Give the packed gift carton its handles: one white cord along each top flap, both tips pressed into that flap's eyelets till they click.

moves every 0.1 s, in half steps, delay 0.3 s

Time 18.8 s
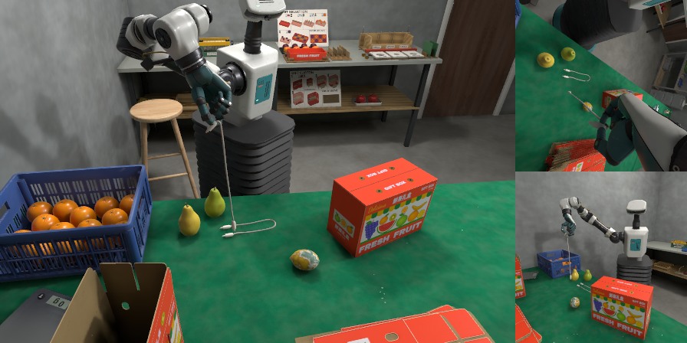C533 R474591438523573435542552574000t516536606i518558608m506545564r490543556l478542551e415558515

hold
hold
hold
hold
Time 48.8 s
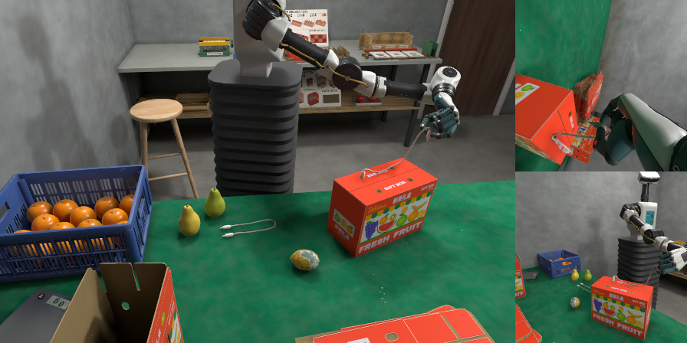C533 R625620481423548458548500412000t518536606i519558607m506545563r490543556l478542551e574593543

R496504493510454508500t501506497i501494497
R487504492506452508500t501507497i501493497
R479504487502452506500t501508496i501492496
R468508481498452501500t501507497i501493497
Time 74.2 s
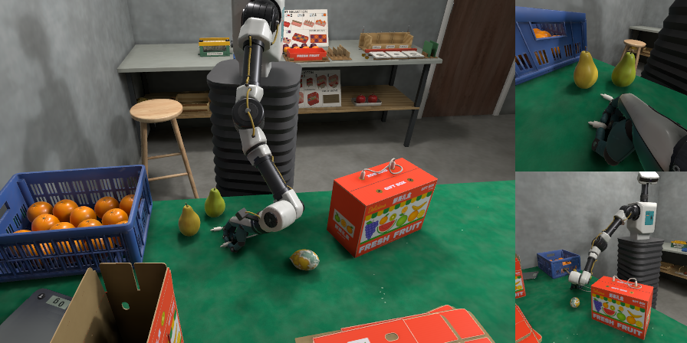C533 R477696445453586477456500590002t518535604i519558606m507544569r490540562l479540556e494611497

Rt502516492i503485492m500500497r500501497l500501498
R501498504m500500497r499501498l500501498
Rt501516492m500501498r499501498
Rt501515492i503486492m500501498l500501499
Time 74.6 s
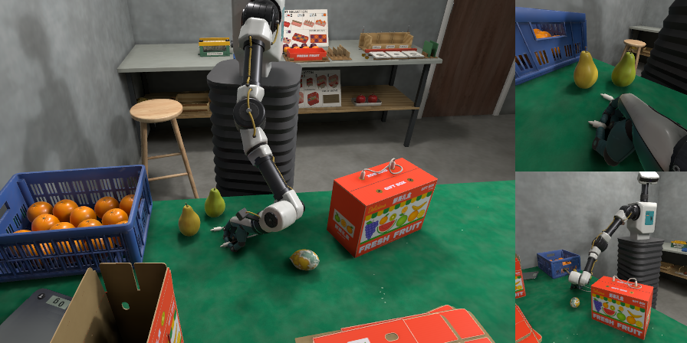C533 R477696445453585477456500590000t518536605i519557606m507544566r491541559l479540553e495611497

Rt501514493i503487493r500501499l500501499
R499498503499500498500t501512493i503488493r500501499
R498492497498500497500t501512494i502488494
R496482491495502496500t501511494i502489494
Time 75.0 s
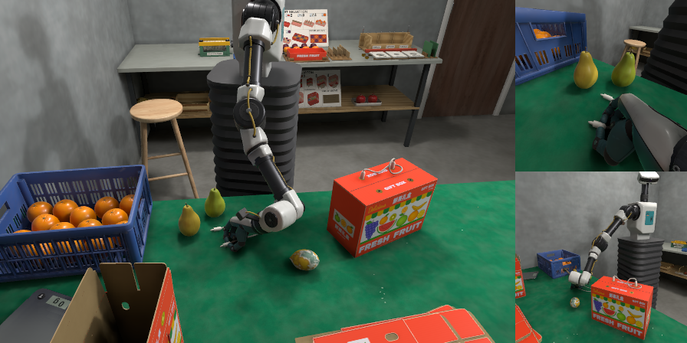C533 R477696445453585477456500590000t518536605i519557607m507545563r490542557l478541552e495611497

R499460481492504496500t501510495i502490495
R514438474488504493500t500505497i501494497m500500499r500501499l500500499
R557424474485506488500
R603418477479510483500t500506497
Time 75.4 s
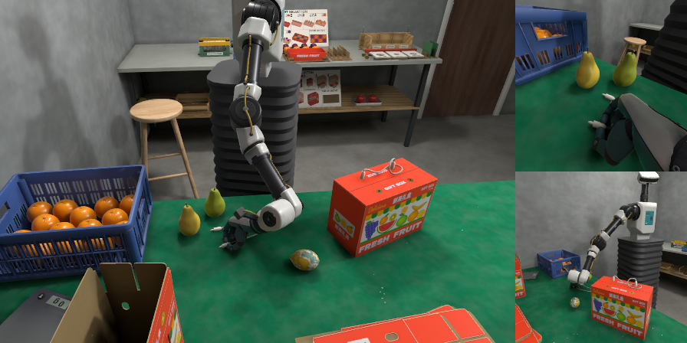C533 R477693442455586475457504590000t518536605i518557607m507545563r490543556l478542551e489607494

R634420478476514478500t500507496i501493496
R646426477474516476500t501508496i502492496m500500501
R646430474472520473500
R646426470472524468500t501509496i502491496
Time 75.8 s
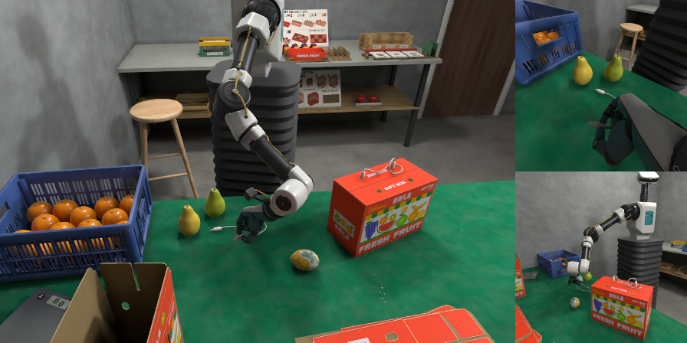C533 R492679437462586466463519591000t518536605i519557607m507545562r490544555l478542550e482594486

R638418465473526467500
R634412463472528466500
R628404465474530465500t501508496i501492496
R623398468476530463500t500508496i500493496
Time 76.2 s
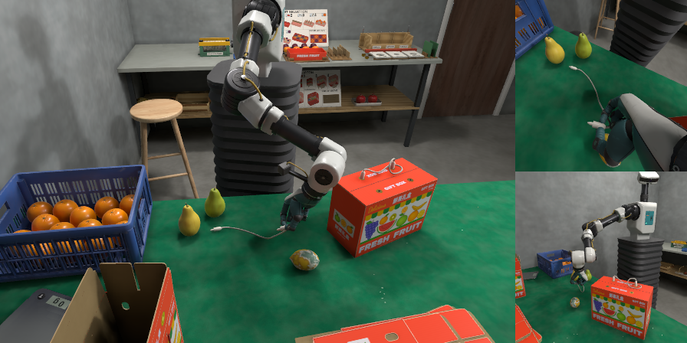C533 R527662429474584453487545588000t518535606i520557608m507545563r490544555l478542550e491583479

R619390469475534459500t500507497
R614388469477540458500i500494497
R613392470477546455500
R613404475479550454500t501506497
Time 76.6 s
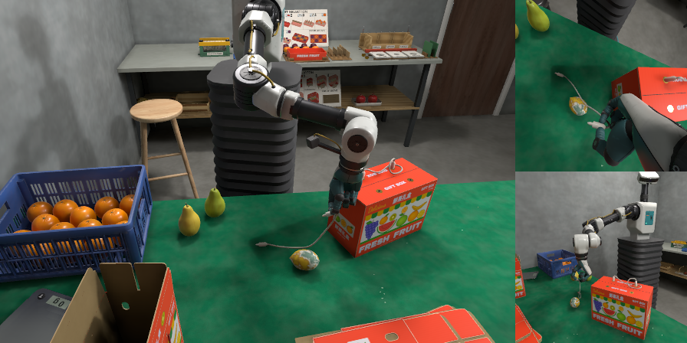C533 R554641421484580442522560577000t518535606i519557608m507545563r490544555l478542550e497578477

R606438486483550461500
R602476504487548470500
R601508529489542483500i501495497
R601524550491532494500
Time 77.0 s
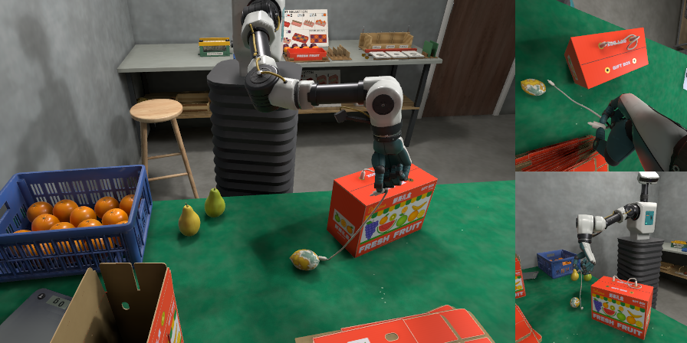C533 R578622415486576437564556553000t518535606i519557608m507545563r490544555l478542550e510584479

R609518574492526498500
R613502590490522499500
R614480602488518501500
R612462610487516502500
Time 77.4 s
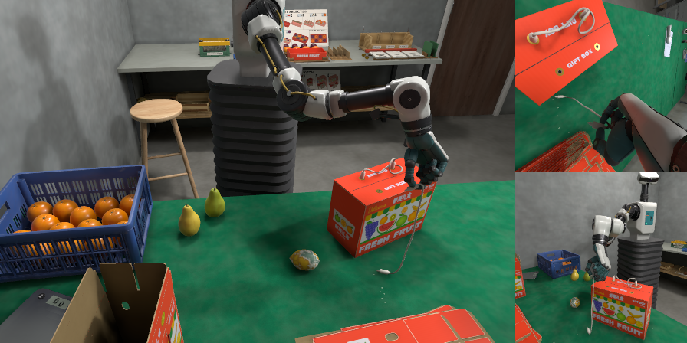C533 R600625423476574437580552531000t518535606i519557608m507545563r490544555l478542550e535596493

R606444612486514500500
R597430613484510498500
R583418613482512498500
R571414614478516496500t500503499i500497499r500499501l500500501
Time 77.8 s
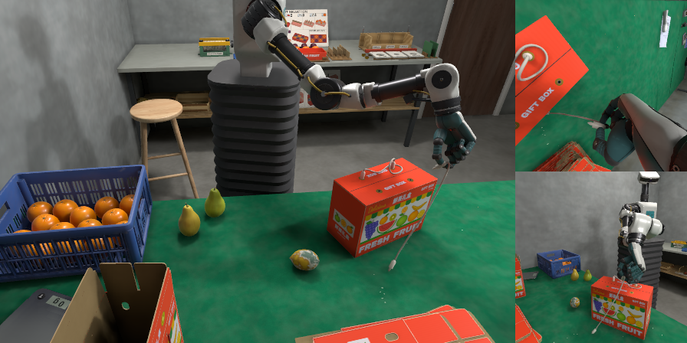C533 R624617445468569435583554516000t518535606i519557608m507545563r490544555l478542550e560595513

R540428599473530489500m500500501r500499502l501500502
R501454577471546481500m500499502
R452506525471556478500
R412556472474560476500t501504498i501496498
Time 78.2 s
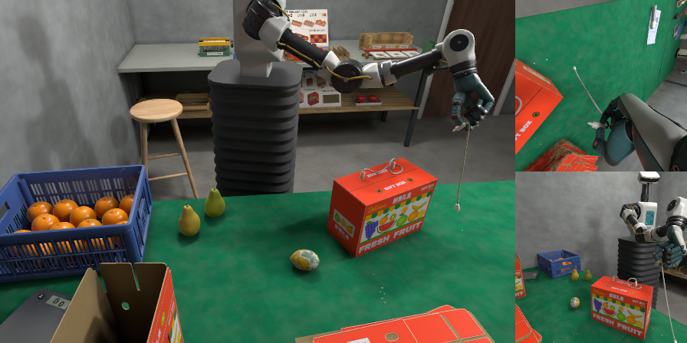C533 R639601468461560430586551495001t517535606i518557608m507545563r490543556l478542551e573589532

R384582435478554478500t501505498i501495498
R378580425479544480500i501495497m500501499r500500499l500500499
R374570428479538483500i501496498
R372560434479534483500t500504498
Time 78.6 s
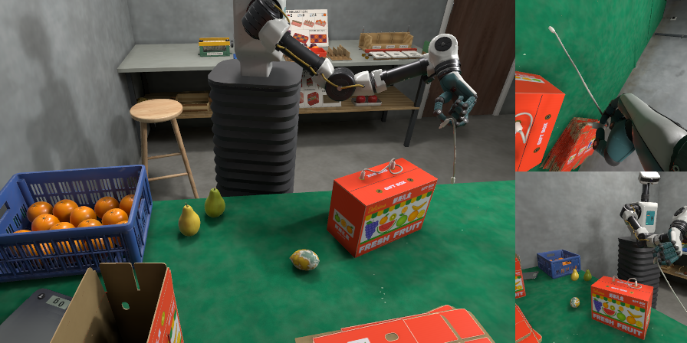C533 R622609466444556439582531452000t518535606i519557608m507544565r490543557l479542552e564604532

R381542445477526484500i500497499m500500501r500500501l500500501
R397528454478518486500t500503499i500498499m500499502r500499502l501499502
R422514466482512491500m500499503
R448504480488508493500r500499502l501499502
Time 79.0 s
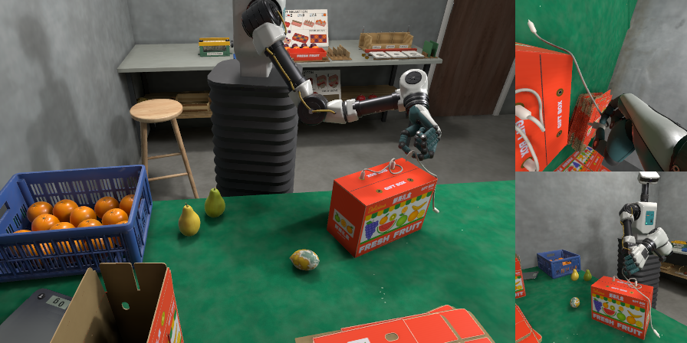C533 R596623451437555445571511430001t517535606i519557608m507545564r490543557l478541551e540618521

R473500492493504497500
R490498499497502499500m500500501
hold
hold
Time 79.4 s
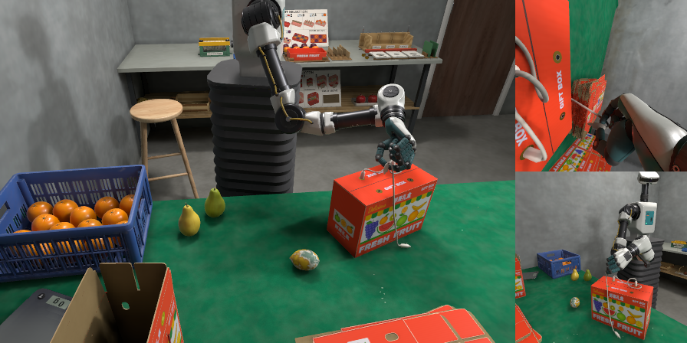C533 R583625446437554444566500425000t517535607i518557608m507544567r490541559l479540554e527621515

hold
hold
hold
hold
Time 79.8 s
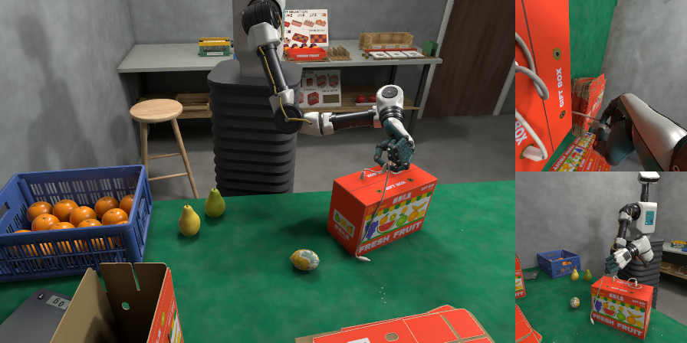C533 R583625446436553444566500425000t517535607i518557608m507544567r490541560l479540554e527621515

hold
R498498504
hold
hold
hold
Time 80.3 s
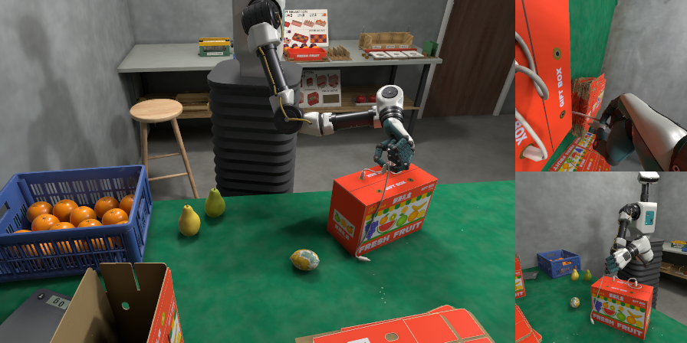C533 R583625446436553444566500425000t517535607i518557608m507544567r490541560l479540554e527621515

R499512503499500498500
R499530506498500494500
R497544507497500492500
R498548508497500492500
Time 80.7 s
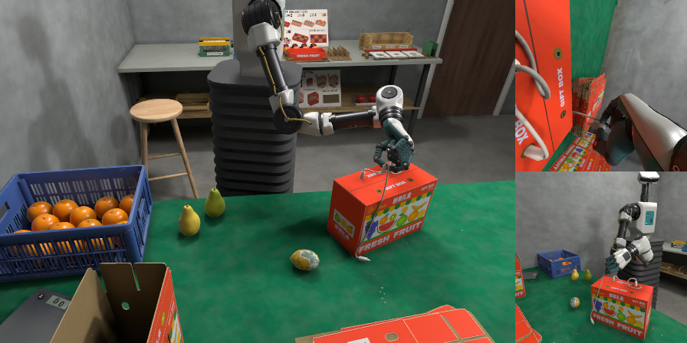C533 R583626446437553444566500425000t517535607i518557608m507544567r490541560l479540554e526622516

R499544506
R501532504498500497500
R499520503
R498510504
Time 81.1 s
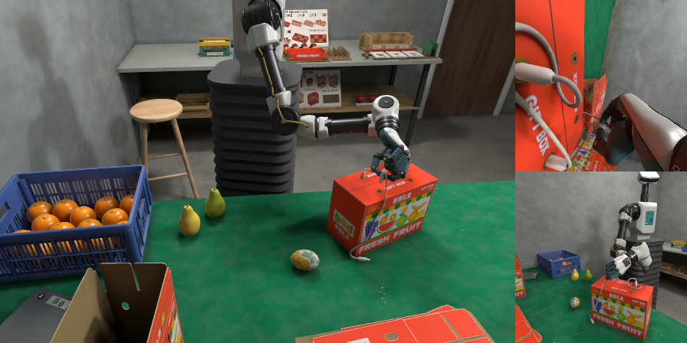C533 R583636447439555443566496425000t517535607i518557608m507544567r490541560l479540554e523624518

hold
R499500503
Ri501497498
Rt501503498i501496498
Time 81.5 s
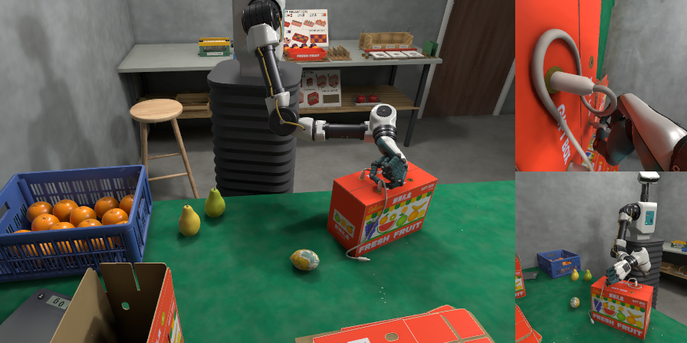C533 R583640447440555443566494425000t517535606i518557608m507544567r490541560l479540554e523625519

Rt501505498i501494497m500500499r500500499l500501499
R498502501t502510495i502490494
R497504502t503515492i503485491m500500498r500501498
R498508504t503518489i503482488m500501498l500500499
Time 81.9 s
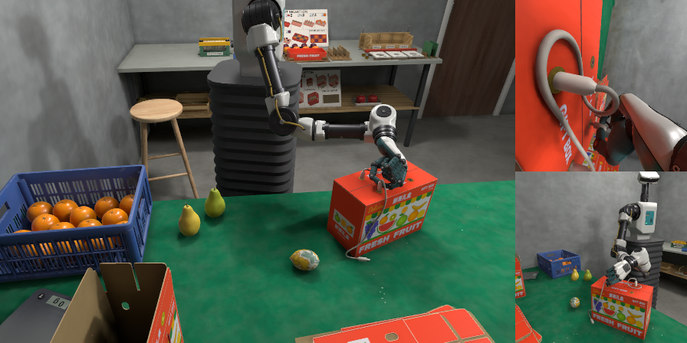C533 R583640447440556443566494425000t517536606i519557608m507544567r490541560l479540554e523625519

R499508503m500501498r499501498l500501498
R499508503m500501498
Rm500500498r500501498
hold
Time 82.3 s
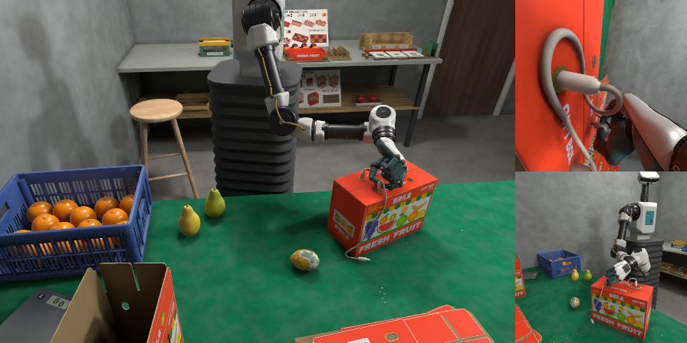C533 R583641447440556443566494425000t517536606i518557608m507544565r490542558l478541553e522625520

hold
R498508504
R497514507
R497518507
R498518504
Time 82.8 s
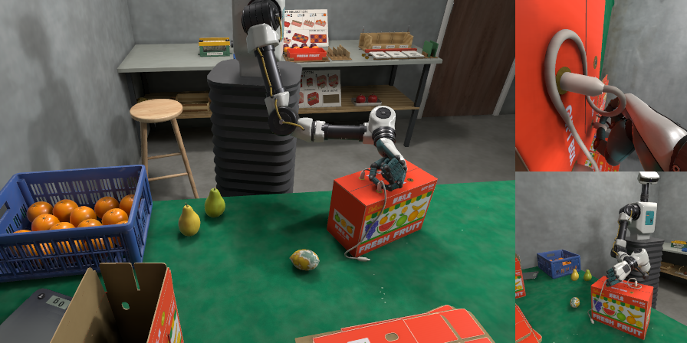C533 R583641447440556443566494425000t517536606i519557608m507545563r490543556l478542551e522625520

R498518504
R496516505
R496514505
Rt506516491
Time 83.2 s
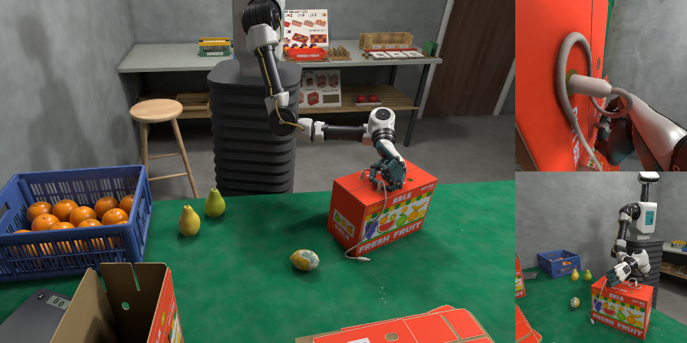C533 R583643447440556442566493425000t515537605i519558609m507545563r490543556l478542551e522625520

hold
hold
hold
hold
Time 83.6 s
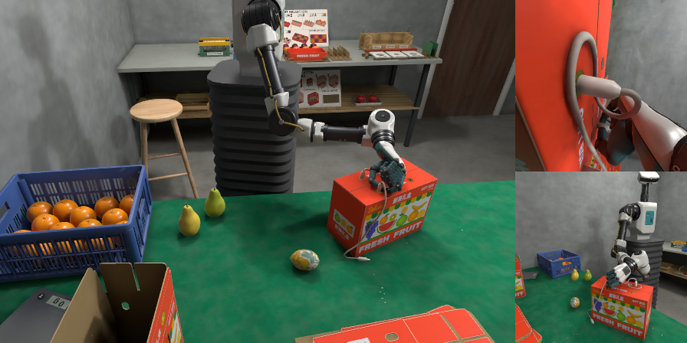C533 R583644447440556443566494425000t515537605i519558609m507545563r490543556l478542551e522625520

R498500504
R498496504
R499490503
R499488503t506516491i504481486
R499488503
hold
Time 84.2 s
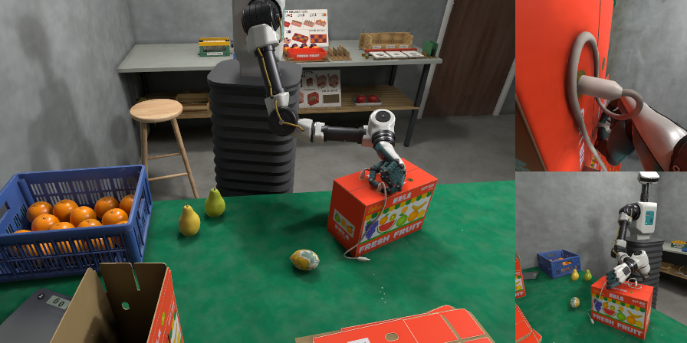C533 R583644447440556443566494425000t516537605i519558609m507545563r490543556l478542551e522625520

hold
hold
R499494503t502509496i502490494
R499498503t499500500i500499500
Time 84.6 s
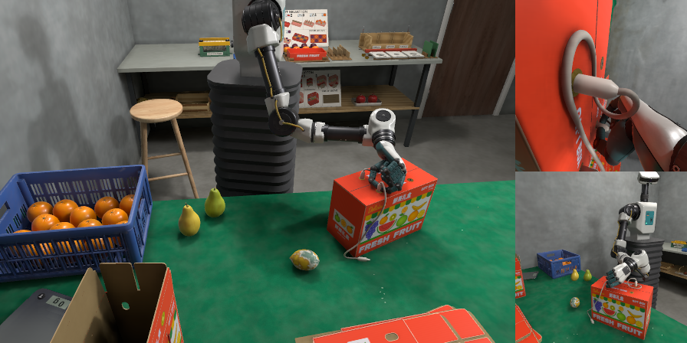C533 R583644447439556443566495425000t518536606i518557609m507545563r490543556l478542551e522625520

Rt500498500i500502500
Rt500496500i500505500
R504494507t500490500i499511499m500499503r500499502l500499501
R513488516i499510499m500500506r500500504l501498505
R529472529503504498500t500495500i499505499m500500506r500499505l500499503
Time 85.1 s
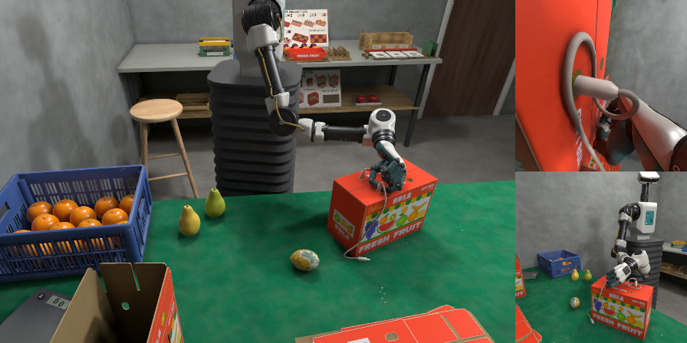C533 R583644447440555443566494425002t517535606i518559609m507545563r490543556l478542551e523625520

R539458534506512494500m500500506r500497505l501498504
R530452516511526491500m499499505r500497504l501498503
R510458493514536488500m499499504r500498503
R499462484514538488500r500500502l500500502
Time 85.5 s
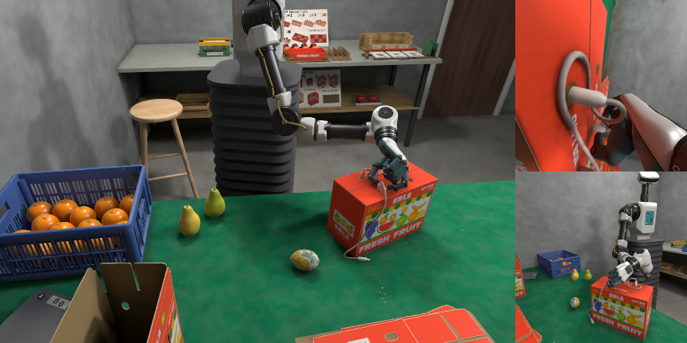C533 R587640451439557445564495423015t517526606i517568608m507544569r490542560l478540555e530624523

R494470487512532489500r500500502
R494476494507522493500l500500501
R494482499504512495500r500500501l500500501
R498490504503506498500
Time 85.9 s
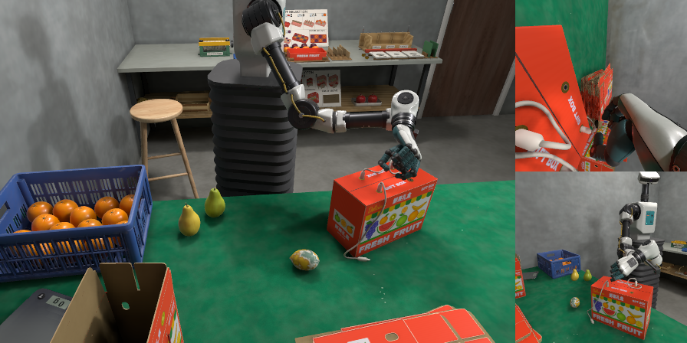C533 R590632450433567467543498410014t518526606i517568608m506543573r490540564l479538558e542616519

R499494503m500501501
hold
hold
hold
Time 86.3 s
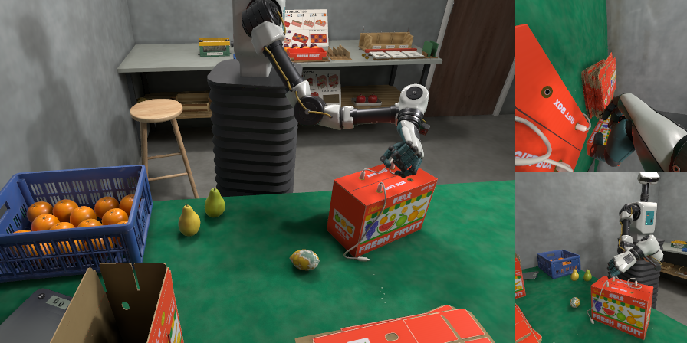C533 R589630450433570475535500406014t518526606i517568608m506543573r490540566l479539559e544614518

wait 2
R497496502
B501501500
R494496502 B503501500
R491496501 B504502499
R490496499 B505502499
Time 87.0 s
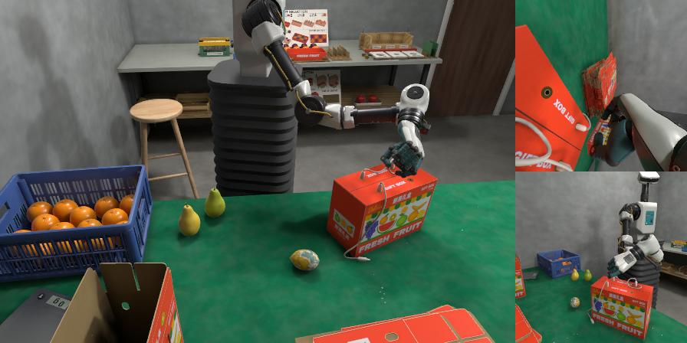C533 R589630450433570475535500406014t518526606i517568608m506544574r490540566l479539559e544614518

R488496501500498500500 B506503498
R487498499 B508504498
R484498498 B509504498
R484496501 B509504498
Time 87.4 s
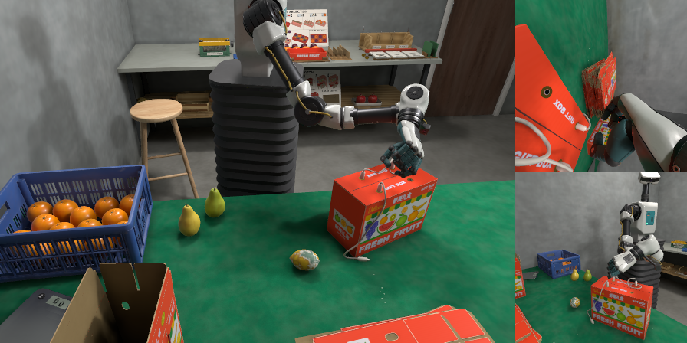C533 R589630450433570475535500406014t518526606i517568608m506544574r490540566l479539559e544615518

R482496498 B510505497
R479496497500498500500 B512506497
R477496498 B513506497
R477496498 B513506497
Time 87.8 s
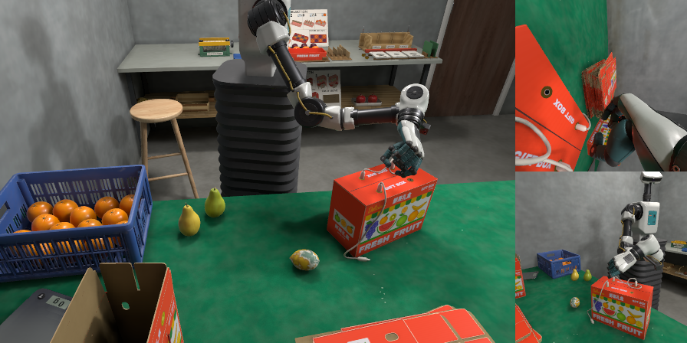C533 R589630450433570475535500406014t518526606i517568608m506544574r490540566l479539559e544616517

R479496497 B513507497
R476496497498498501500 B514507497
R474496498 B515507496
R474496498 B515507496
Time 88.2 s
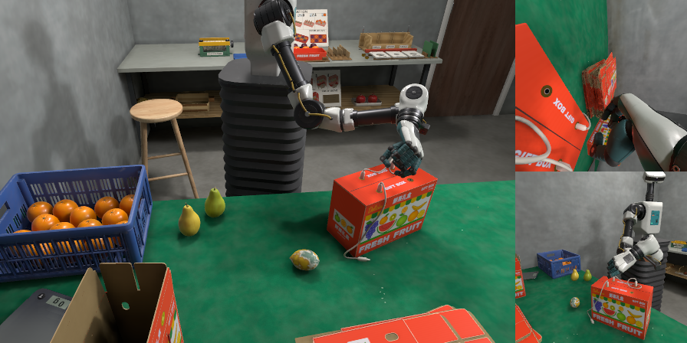C533 R589630450433570475535500406014t518526606i517568608m506544574r490540566l479539559e544617516

R475496495 B515507497
R473498496502498499500 B515507497
R473496496 B515507496
R474496498 B515507496
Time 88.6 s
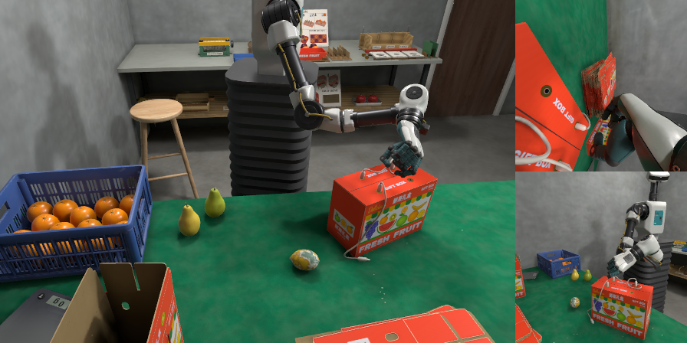C533 R589630450432569475535500406014t518526606i517568608m506544574r490540566l479539559e543618515

R477496498 B514507496
R477496498498498501500 B514507497
R477496498 B513507497
R477496498 B513506497
